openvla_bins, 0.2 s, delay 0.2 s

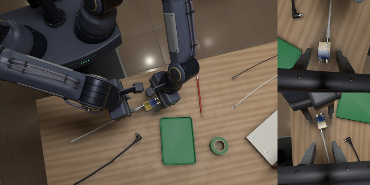R -32 38 798, 33 17 93, 30 91 -28, 36. L 52 31 887, -34 44 83, -45 -85 26, 58. Camera 913, -1 -29 -96

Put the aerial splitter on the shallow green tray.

129 128 129 129 128 126 84 127 129 130 128 128 128 134
